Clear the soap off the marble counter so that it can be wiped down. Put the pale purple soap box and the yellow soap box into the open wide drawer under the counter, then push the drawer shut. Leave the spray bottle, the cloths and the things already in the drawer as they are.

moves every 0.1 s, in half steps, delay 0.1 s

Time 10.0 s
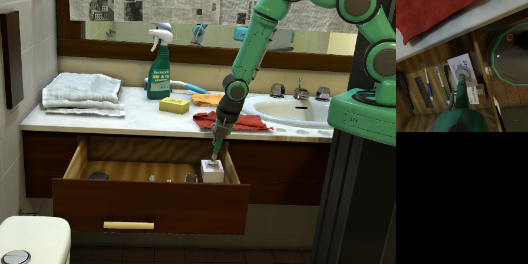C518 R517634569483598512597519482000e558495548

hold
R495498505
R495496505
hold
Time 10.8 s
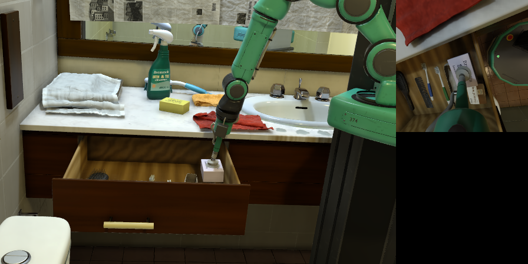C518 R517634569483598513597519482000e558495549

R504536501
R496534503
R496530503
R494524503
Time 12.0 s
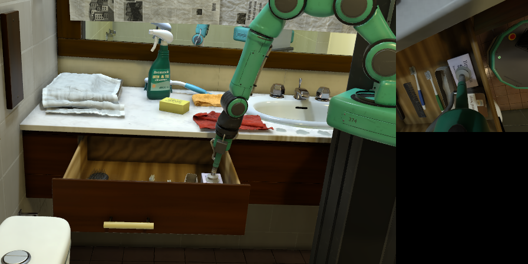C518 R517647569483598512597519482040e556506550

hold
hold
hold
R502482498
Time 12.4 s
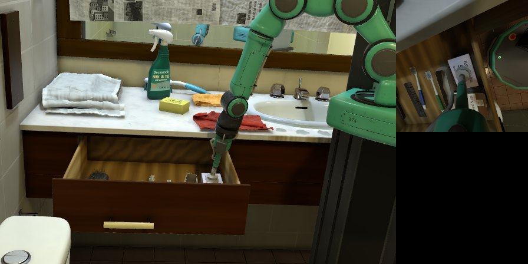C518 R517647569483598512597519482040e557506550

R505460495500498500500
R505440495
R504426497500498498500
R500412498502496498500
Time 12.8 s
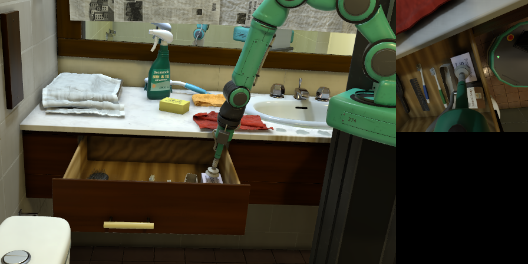C518 R518637569483598512597519483040e558499549

R500404498502494498500
R500398500
R498396502500496498500
R494400513500496498500
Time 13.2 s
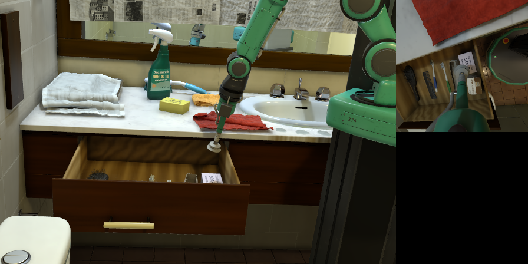C518 R518616569483598513597519487040e565482546

R485402526500496498500
R478416543502496498500
R468428559506494499500
R461450574508494501500
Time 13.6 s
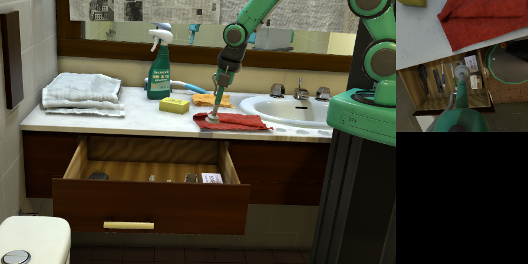C518 R514596576483598514598518490040e575472544

R457468586510494503500
R456486591513492504500
R454494591515492504500
R454498593515492504500
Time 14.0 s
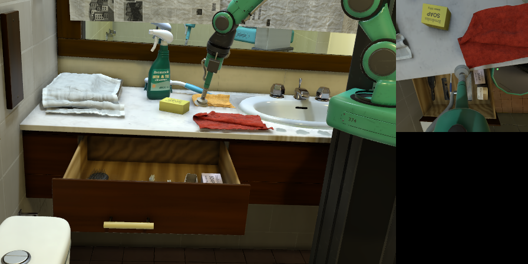C518 R505590595480596520598521497040e573474549

R454500591515492504500
R454500593517492504500
R455498589517492504500
R457498586515492504500
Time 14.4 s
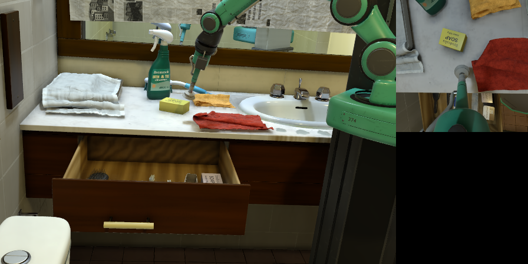C518 R495590615477593529597522505040e567483558

R460498578512494502500
R472498558510496501500
R481498537506498501500
R492498517
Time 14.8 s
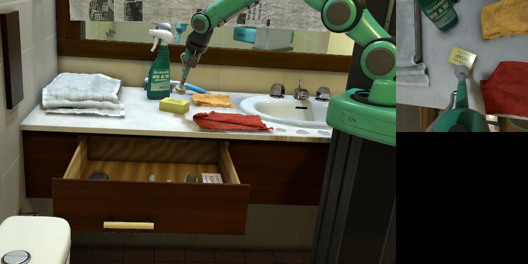C518 R487590631475591534597522511040e562493564

R499498504502500502500
hold
hold
hold
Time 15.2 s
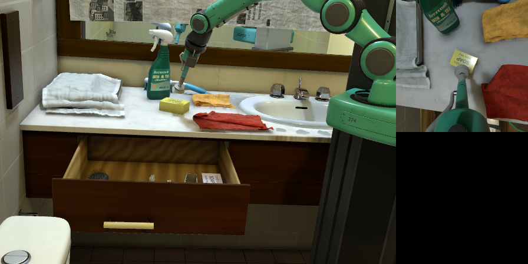C518 R487590632475590535597523511040e562494565

hold
R501498496
R505498493
hold
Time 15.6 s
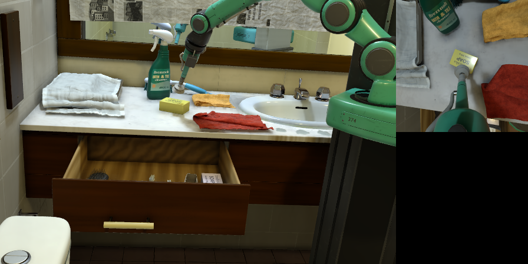C518 R487590632475590535597523511040e562494565

hold
hold
R508514511499500496500
R511530523499502490500
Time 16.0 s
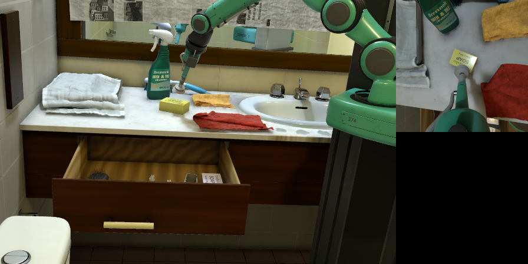C518 R487590632475590535597523511040e562493565

R509538525499502490500
R505536520501502494500
R502534516
R498530512
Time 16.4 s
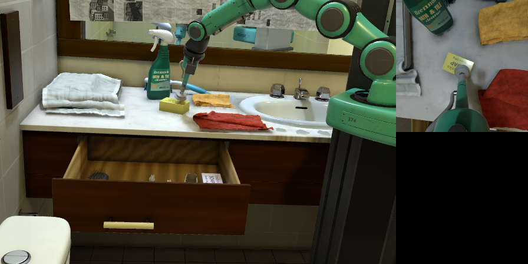C518 R489599637481592535598517510040e560501569

R495528511
R495526509500500500460
R497520504
R500512498
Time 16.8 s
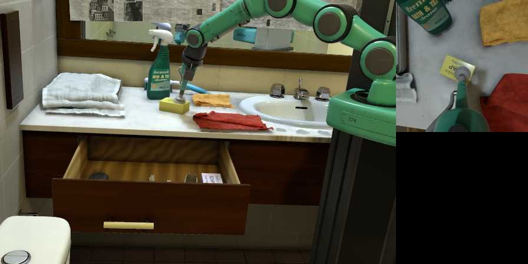C518 R488604640481592535598517510040e558507571

R501508496
R502506498
R498500500
R494486503
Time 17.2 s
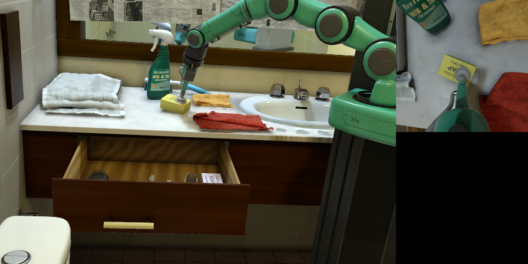C518 R489604639481592534598517509000e557509572

R496464501
R497444496
R499446496
R499458496
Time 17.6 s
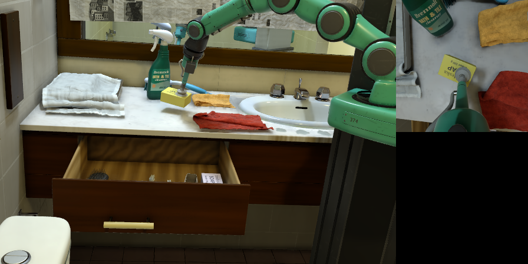C518 R489596638481592534598517510000e559505570

R498478500504500501500
hold
R496500503
hold
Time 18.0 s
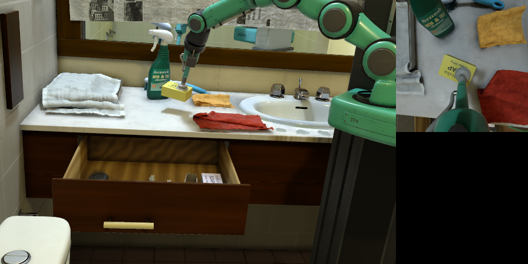C518 R489592638481592535598516510000e560501569

hold
hold
R496502503
R495502505
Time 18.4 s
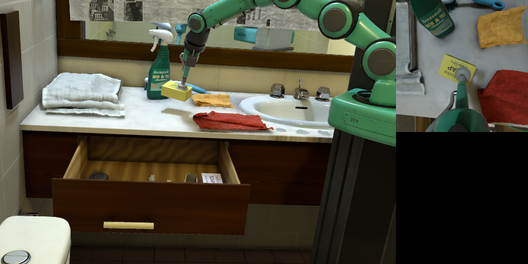C518 R489592638481592535598517510000e560501569

R493502507
hold
hold
hold
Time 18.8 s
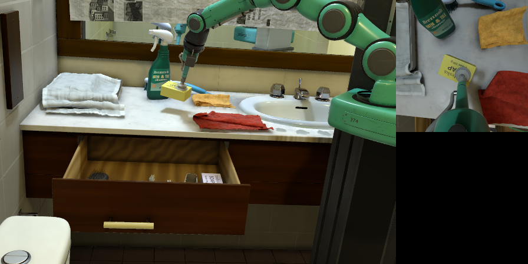C518 R488592638481592535598517510000e559502570

R490502483502496502500
R479502461502492502500
R465500436502488500500
R457500419500486498500
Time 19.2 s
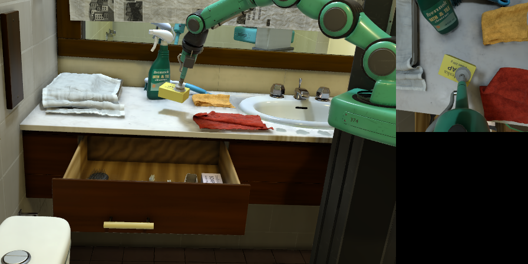C518 R486592633480592534598517514000e559500568

R452500410500482498500
R453502405500480498500
R451500404500478498500
R451500404502478498500
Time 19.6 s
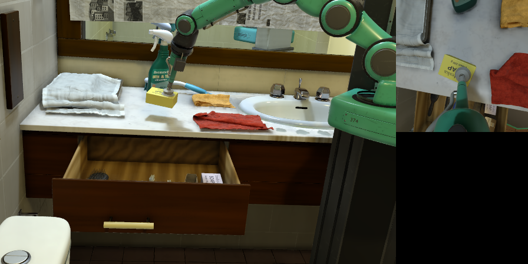C518 R476592612477593530595514527000e555498559

R451500406502478498500
R451500406500478498500
R449502404500478498500
R451508406500480498500
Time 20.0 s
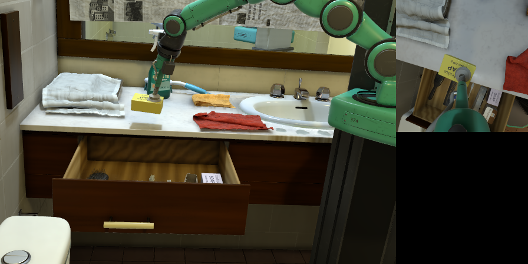C518 R466592592476593526590512542000e551498550

R454524413500484500500
R460542425500490502500
R470564445499494504500
R479578466
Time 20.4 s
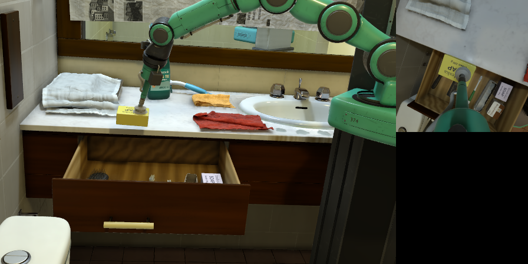C518 R458598574475594523586511551000e546503542

R488588485
R492588497
R496590499
R496584501
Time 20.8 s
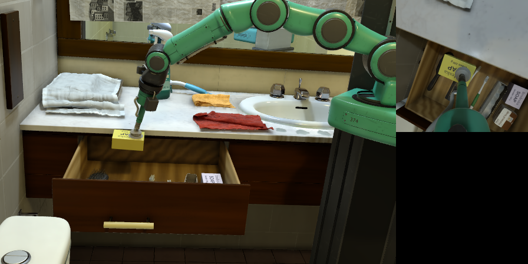C518 R456617571474594522585512551000e542514541

R496566501
R496546501
R496524501
hold
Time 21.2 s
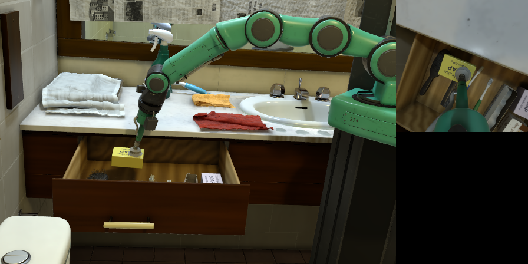C518 R456630570474594522585512551000e540524542

hold
R494512515
R492524529
R493534535
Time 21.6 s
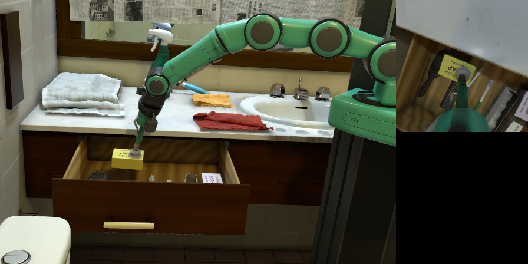C518 R456631572474594522585512551000e540526542

R490534534
R493536521
R493536511
R495534505
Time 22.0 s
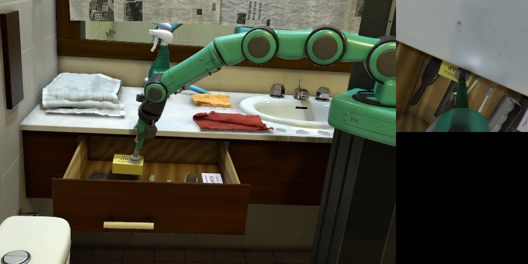C518 R456639578474594522585512551000e540535546

R494532503
R494528501
R496526501
R494518501
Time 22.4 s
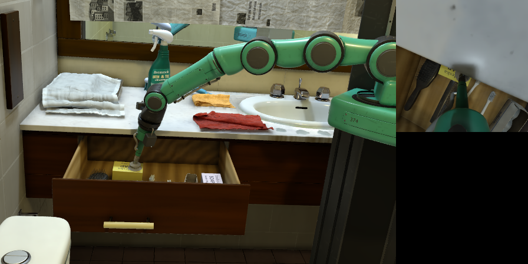C518 R455645578474594522585512551000e540542546

R494510501500500500530
R494510501
hold
hold
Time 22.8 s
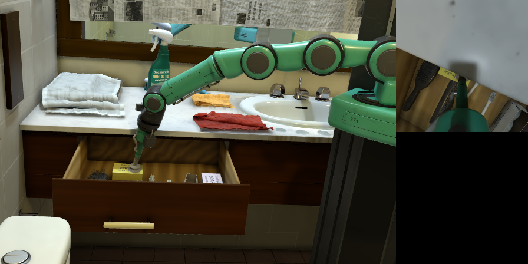C518 R455646578474594521585512551040e540545546

hold
hold
hold
hold
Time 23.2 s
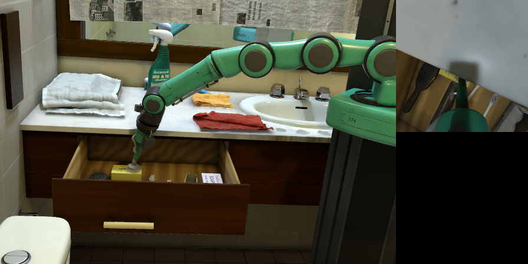C518 R454646578474594522585512551040e540544546

hold
R507486495
R513466490
R510442487
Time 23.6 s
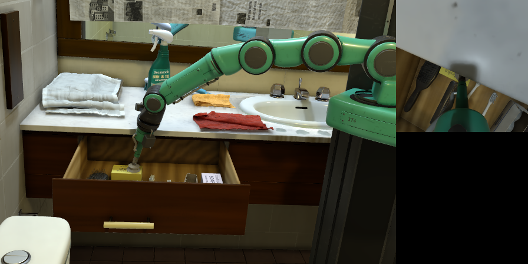C518 R455644578474594522585512551040e540542546

R504422483
R500408482498500500500
R501400478498498500500
R505406465498498500500
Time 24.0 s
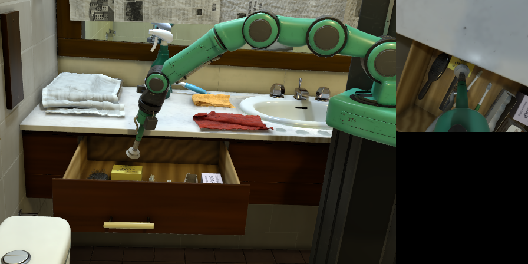C518 R455627574473594521585513551040e540525544

R511416446498500500500
R518438427
R526462410
R529484403
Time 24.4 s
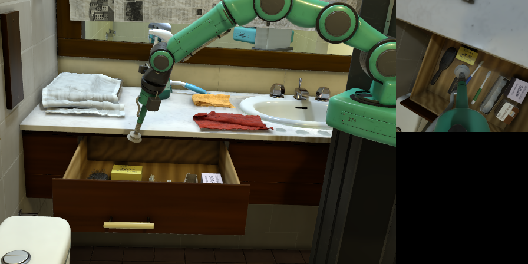C518 R458612561472594520584514552040e544507538

R529492401502500500500
R531498401504500499500
R531498401
R531498403502502500500
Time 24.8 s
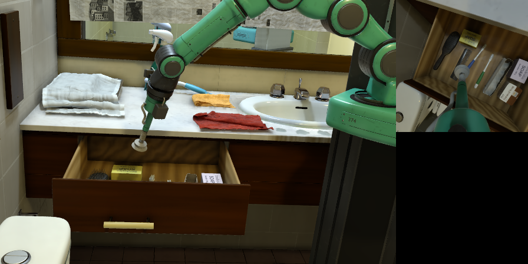C518 R464611540472593522584513552040e547499527

R531498401504502499500
R531500401504500499500
R531500403504500501500
R531500403
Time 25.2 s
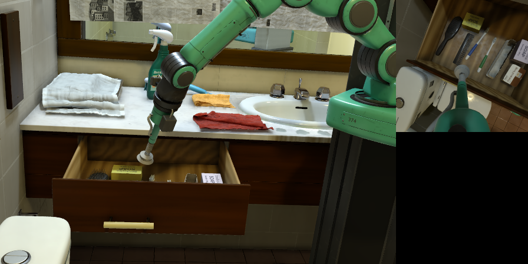C518 R471611518472593525585511552040e550497514

R529504403502500502500
R527522416502500502500
R521544435502500502500
R513562464502500502500
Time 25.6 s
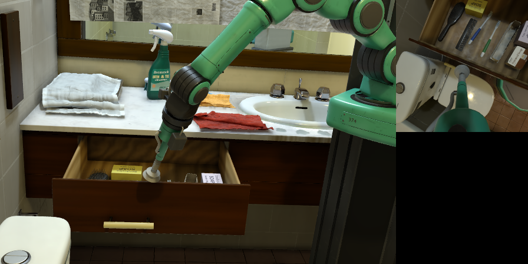C518 R477614499471592527585512552040e553498503

R506572487504500501500
R502564500504500499500
R500542502
R500518502
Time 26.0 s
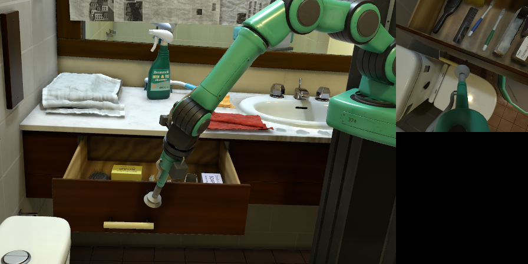C518 R478628495471591531585510552040e550509497

R500504502
hold
hold
hold
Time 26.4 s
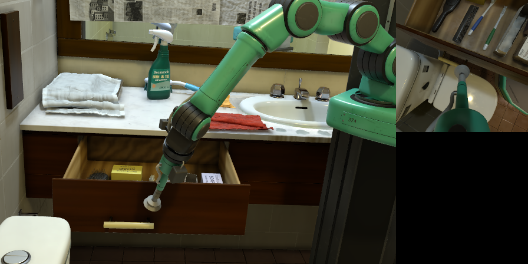C518 R478630495471591530585510552040e549511497

hold
R502498500
R504496499
hold
